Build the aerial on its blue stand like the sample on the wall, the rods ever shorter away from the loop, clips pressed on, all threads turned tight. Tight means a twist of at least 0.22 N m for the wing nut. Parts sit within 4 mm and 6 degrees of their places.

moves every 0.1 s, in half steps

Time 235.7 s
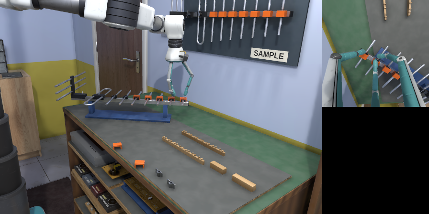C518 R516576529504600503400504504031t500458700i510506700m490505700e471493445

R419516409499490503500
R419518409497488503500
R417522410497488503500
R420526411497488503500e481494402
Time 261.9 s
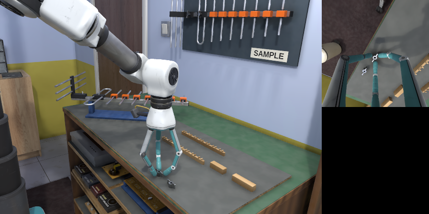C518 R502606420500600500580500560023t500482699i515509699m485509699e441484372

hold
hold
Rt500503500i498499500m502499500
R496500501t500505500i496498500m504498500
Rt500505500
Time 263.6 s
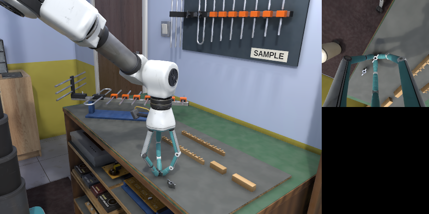C518 R502606420500600500580500560009t500489699i509507699m492505699e441484372

R492456507
R473444536500498500500
R451450567500496500500
R436462590500494500500
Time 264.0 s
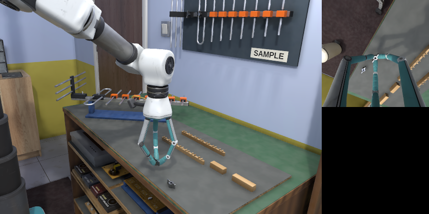C518 R498598426500600500579500561009t500489699i509507699m492505699e439481370

R429474599500494500500i491490496
R428478601500492500500
R426480602
R426480602501494502500
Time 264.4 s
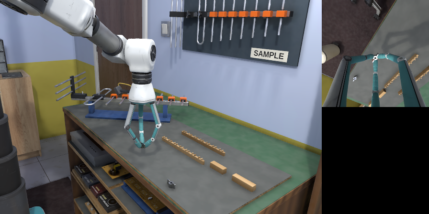C518 R486594443501600500577500564009t500488699i510506699m492505699e441484372

R426480602501494502500e531520531
R426480602500492500500
R428480601500492500500
R426480602
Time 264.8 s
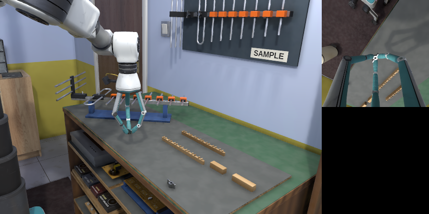C518 R473590462501600500574500568009t500488699i510506699m492505699e447488379

R426480602501494502500
R426480602501494502500
R426480602500492500500
R426480602500494500500
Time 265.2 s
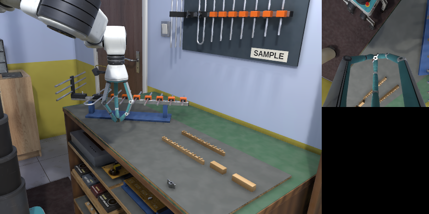C518 R461586480500600500571500570009t500488699i510506699m492505699e455495391

R426480602500494500500
R426480602500494500500e539530594
R428480601500494500500i490490495m507495497e536526602
R428480601500494500500e532524608
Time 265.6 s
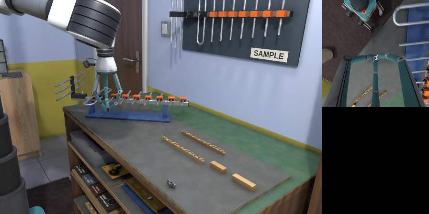C518 R448582499500600500568500573009t500488699i510506699m492505699e463502409

R426482602500494500500e526526615
R426484602500492500500e520524617
R426486602
R426486600500494500500
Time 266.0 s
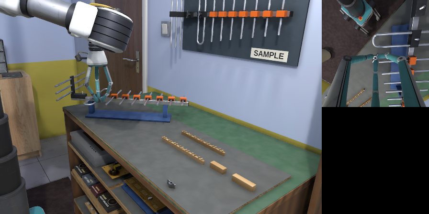C518 R435579517500600499565500576009t500488699i510506699m492505699e467507432

R426486602502494499500
R426486602502492499500
R426486602
R427486599501494502500t500510497i489490495m506495498e480502618
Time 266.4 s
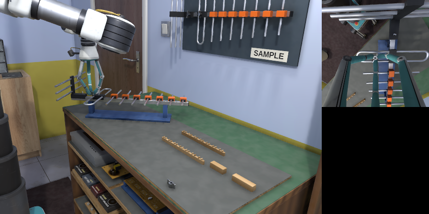C518 R423577535500600500562500578009t500488699i510506699m492505699e465510456

R432488594501494502500e477496610
R444490576502494499500
R457494555502496499500
R476496531
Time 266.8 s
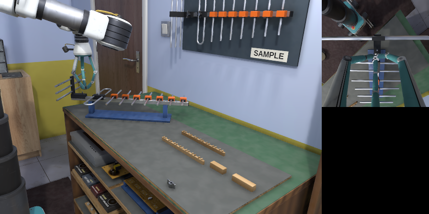C518 R413574550500600500560500580009t500488699i510506699m492505699e461510473

hold
hold
hold
hold
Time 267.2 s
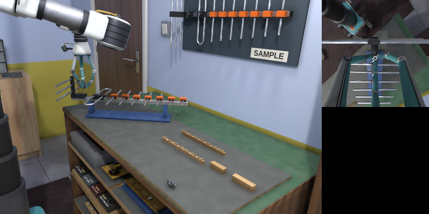C518 R411574552500600500559500580009t500488699i510506699m492505699e461510475

hold
hold
R496504500
R493506498
R488510498499500503500
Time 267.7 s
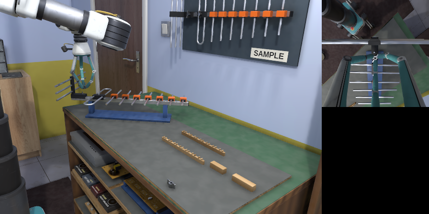C518 R411575551500600500559500580009t500488699i510506699m492505699e461510475

R488510498
R488512498
R488512498501500502500
R491512499
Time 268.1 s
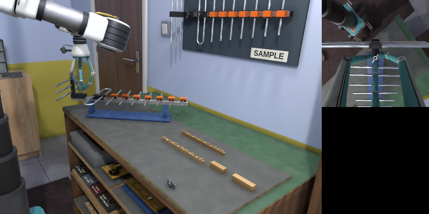C518 R409577551498600500559501580009t500488699i510506699m492505699e460512475

R496512500t501510497i489489494m505496497
R496514501
R496516501
R496516501
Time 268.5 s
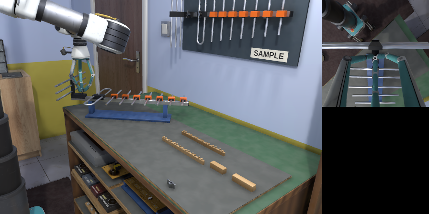C518 R409579551498600500559501580009t500488699i510506699m491505698e460513474

R497516499
R497512499
R497508499t501511496i488489494m507495498
Rt501512496i488488494
Rt501513496i487487494m509493497
Rt501512496i486487493m510493496
Rt501512496
Rt500497499i503502499m497502499
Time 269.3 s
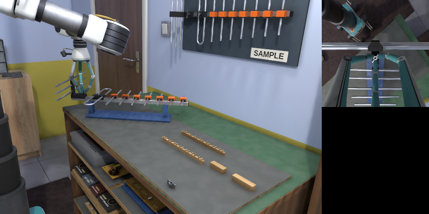C518 R409580551498600500559501580009t500489699i510506699m492505699e460514474

hold
Ri503502499
Rt500496499i504501499m496501499
Rt500494500i505501499m495502500
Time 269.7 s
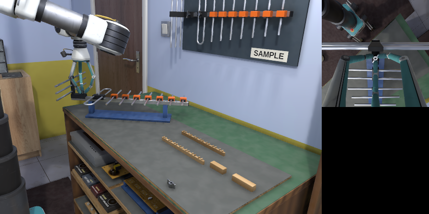C518 R409581551498600500559501580016t500485698i513508697m489507697e460514474

Rt500493501i506502501m494503501
Rt500492502i507504502m493504502
Rt500492501i507505502m493504501
Rt500493501i506504501m494504501
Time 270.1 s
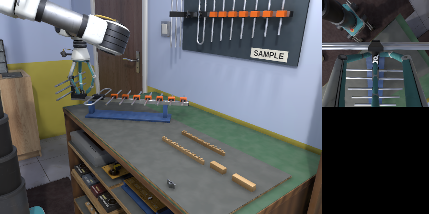C518 R409581551498600500559501580035t500475699i521512699m481511699e460514474

Rt500494500i506504501m494504501
Rt500494501i506503501m494504501
Rt500494500i506503500m494503500
Rt500494500i506503500m494503500
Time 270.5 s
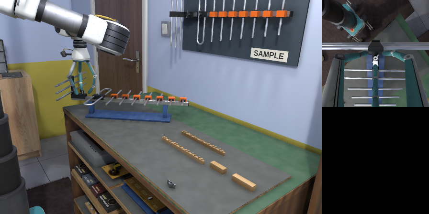C518 R409581551498600500559501580052t500467700i528516700m473516700e460514474

Rt500495500i505503500m494503500
R501500513499500498500t500498500i502501500m496502500
R508496536499500496500t500495500i504503500m494503500
R510494552i504502500
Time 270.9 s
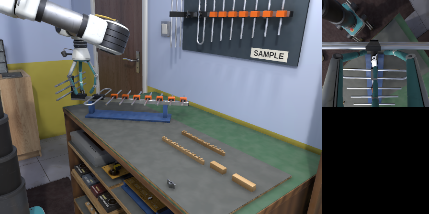C518 R410580553499600500559501580063t500462700i533519700m467519699e459514476

R505494552m497502500
R501498540501500497500
R502500533
R512502530
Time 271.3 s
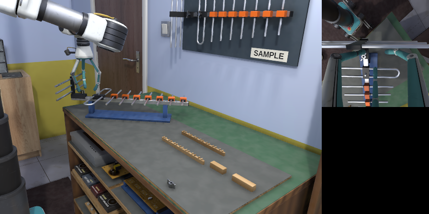C518 R411580561500600499559500580071t500457700i536520700m464520699e457512482

R521502526
R530502516t500504499
R533502502t500506499
R534500487
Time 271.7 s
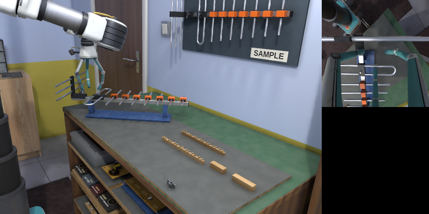C518 R416580564500600500559500580071t500456699i536520700m464520699e457512482

R527500476t500506500
R515502468
R502502463
R488502464t500498500
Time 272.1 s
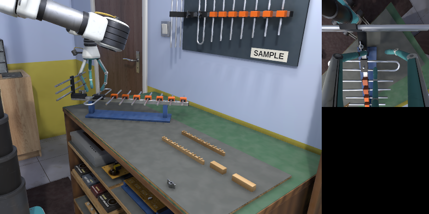C518 R420580561500600500560500580066t500464699i536520700m464520699e459512477

R476502471t500495500
R467502481t500494500
R461502494t500492501e494498513
R460502507t500492501
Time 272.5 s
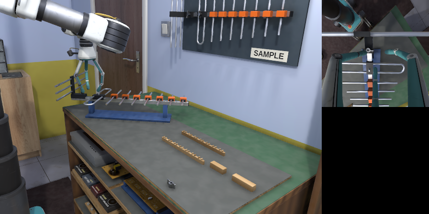C518 R415580556500600500560500580068t500462699i536520700m464520699e459513476

R466502522t500493501
R474502532
R489502537
R502502538t500501500
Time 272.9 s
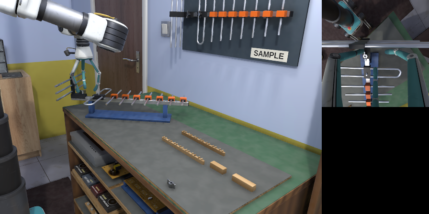C518 R411580560500600500559500581073t500453700i536520700m464520699e457512481

R515502533t500503499
R524500523500500500500t500505499
R532500509t500507499
R535500497t500508500
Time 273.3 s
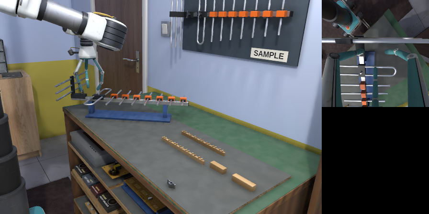C518 R414580564500600499559501581074t500452700i536520700m464520699e456512483

R532500483t500509500
R523502472t500507500
R511502463
R496502463
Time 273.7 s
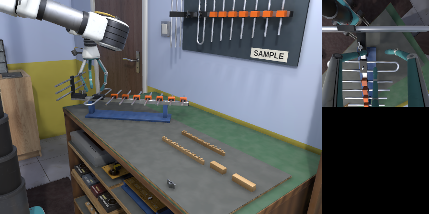C518 R419580561500600500560500580067t500463699i536520700m464520699e459511478

R482502466t500498500
R471502475t500496500
R463502487t500494500
R461502500t500492501
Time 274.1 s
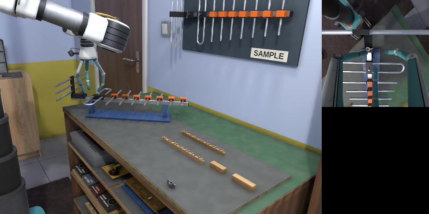C518 R417580556500600500559500580065t500466699i536520700m464520699e459512476

R463502515t500492501
R470502527t500493501
R480502536
R491500538t500498500
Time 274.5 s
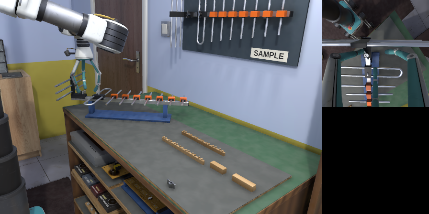C518 R412580559500600499559501581073t500454700i536520700m464520699e457513480

R508500536t500501499
R520500529t500503499e501488508
R529502519t500506499e507486497
R534502504t500508500
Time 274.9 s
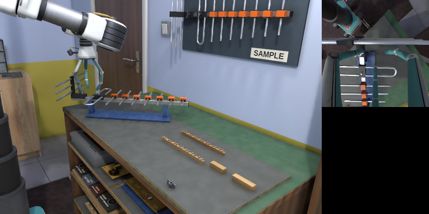C518 R414580564500600499559501581075t500451699i536520700m464520699e456512483

R532502489t500509500
R530500478t500509500
R519500467t500506500
R506502461
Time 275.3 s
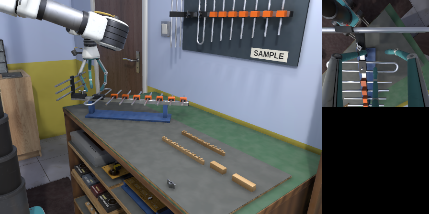C518 R419580562500600500560500580067t500463699i536520700m464520699e459511479

R490502463t500499500
R476502471t500496500
R467502481t500495500
R461502494t500493500
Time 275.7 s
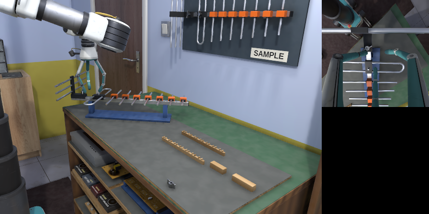C518 R417580556500600500559500580065t500465699i536520700m464520699e460512475

R460502507t500492500
R465502520t500493501
R473502530t500494501
R486502536
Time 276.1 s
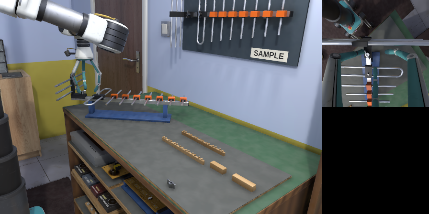C518 R412580558500600499559500581072t500456700i536520700m464520699e458513480

R500502539
R513502534t500502500
R524502523t500505500
R530500510t500507499
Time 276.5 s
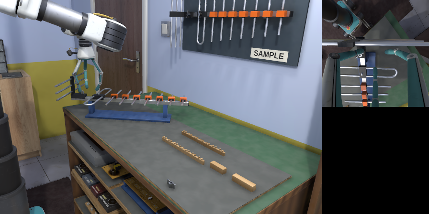C518 R413580564500600499559501581074t500452700i536520700m464520699e456513483

R533500496t500508499
R528500489t500509499
Rt500507500
Rt500505500
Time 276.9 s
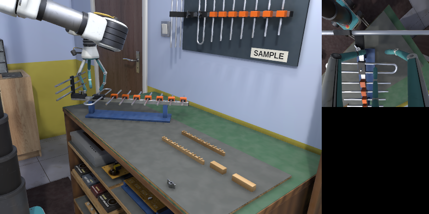C518 R418580563500600500560500580068t500461699i536520700m464520699e458512481

hold
Rt500499500
hold
Rt500498500
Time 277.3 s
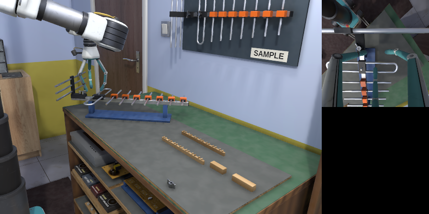C518 R418580563500600500560500580067t500462699i536520700m464520699e458512480

R500502496t500497500
R501502491t500497500
R501504487t500496500
R500504485
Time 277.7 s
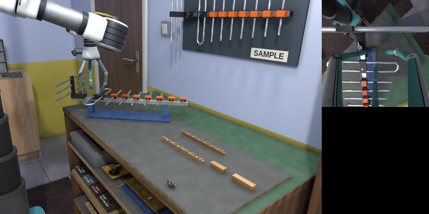C518 R419580562500600500559500580068t500461699i536520700m464520699e458512479

R499502486t500496501
R497502486t500496501
R495502487t500496501
R494502485t500496500e506494489
